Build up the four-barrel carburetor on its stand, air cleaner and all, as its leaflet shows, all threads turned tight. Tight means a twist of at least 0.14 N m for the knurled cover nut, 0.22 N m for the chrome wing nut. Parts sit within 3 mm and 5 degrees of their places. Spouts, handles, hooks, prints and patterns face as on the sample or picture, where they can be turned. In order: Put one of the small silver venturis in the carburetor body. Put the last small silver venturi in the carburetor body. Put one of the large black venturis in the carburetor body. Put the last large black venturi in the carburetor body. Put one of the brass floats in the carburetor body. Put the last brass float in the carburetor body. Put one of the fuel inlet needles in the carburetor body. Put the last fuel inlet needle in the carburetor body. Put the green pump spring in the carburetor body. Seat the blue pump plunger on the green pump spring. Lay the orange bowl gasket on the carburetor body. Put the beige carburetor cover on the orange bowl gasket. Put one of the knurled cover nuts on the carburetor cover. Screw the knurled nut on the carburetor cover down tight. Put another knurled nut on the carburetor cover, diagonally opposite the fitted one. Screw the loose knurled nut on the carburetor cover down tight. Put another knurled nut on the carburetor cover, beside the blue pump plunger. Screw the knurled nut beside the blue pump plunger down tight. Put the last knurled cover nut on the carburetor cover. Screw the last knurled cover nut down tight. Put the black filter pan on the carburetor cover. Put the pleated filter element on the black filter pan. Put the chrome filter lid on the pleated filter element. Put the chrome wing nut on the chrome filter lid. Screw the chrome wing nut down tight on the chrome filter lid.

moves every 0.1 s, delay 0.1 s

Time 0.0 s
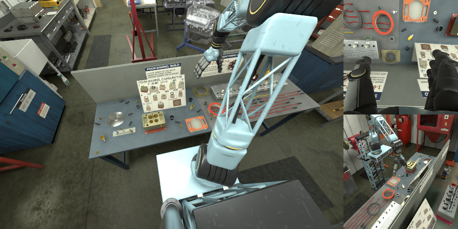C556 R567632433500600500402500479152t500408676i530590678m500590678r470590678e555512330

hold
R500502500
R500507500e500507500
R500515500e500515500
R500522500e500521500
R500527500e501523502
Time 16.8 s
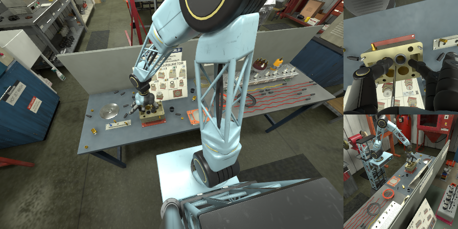C556 R457664371496600500400496502039t500468676i530617664m500530678r470617664e520509320

R498487500501501500500i500505496r500505496
R488480500501503500500i500505496r500505496
R474479501501506500500t500498500i500504496m500502500r500504496
R458486503501508500500t500497500m500503500
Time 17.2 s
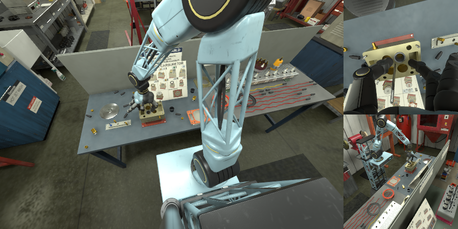C556 R454658371496600501400496505039t500467676i530623659m500530678r470623659e519508317

R449495504501510500500
R444503505501512500500i500501499r500501499
R444506506502512500500
R446509511502512500500
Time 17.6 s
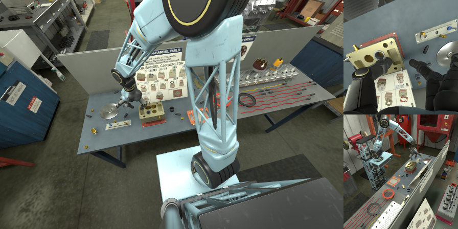C556 R436656372497600503402497518044t500465676i530625657m500533678r470625657e511511321

R449510518502511500500
R457512530502512500500
R466512540502512500500
R481511548502512500500
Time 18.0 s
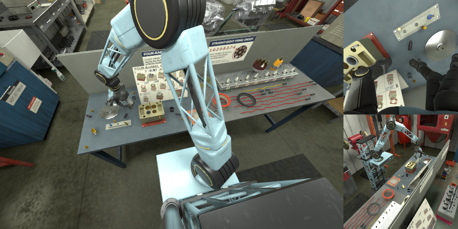C556 R416660380499600505406497534045t500465676i530625657m500533678r470625657e495520328

R493510554503511500500
R502509556503511500500
R507509556503512500500
R509511553502512500500
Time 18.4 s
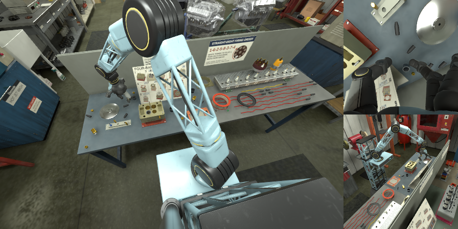C556 R411664401501600508413497549045t500465676i530625657m500533678r470625657e487530338

R509512549502511500500
R508513540502508500500
R506513529502505500500
R503511516501502500500
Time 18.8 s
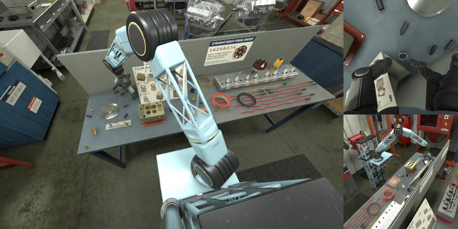C556 R415669420503599509421497562045t500465676i530625657m500533678r470625657e484539347

R502509507
R501505502
hold
hold
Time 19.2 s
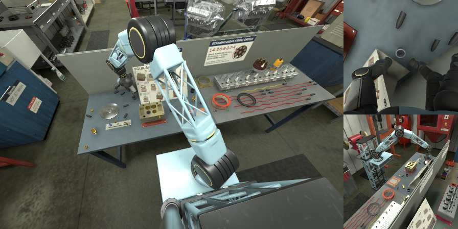C556 R415673425504599510423497563045t500465676i530625657m500533678r470625657e483542350

hold
R500505500
R500511501
R501520502
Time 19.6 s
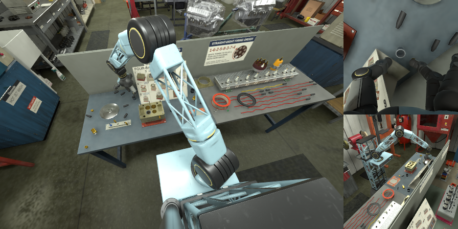C556 R415674425504599510423496563045t500465676i530625657m500533678r470625657e483542350

R501525502
R501527501
R500524500
R500516500
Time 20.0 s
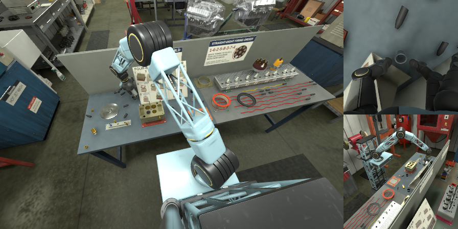C556 R416685426504599510423497563045t500465676i530625657m500533678r470625657e480548353

R500509500
R500503500
hold
Rt500502500m500498500
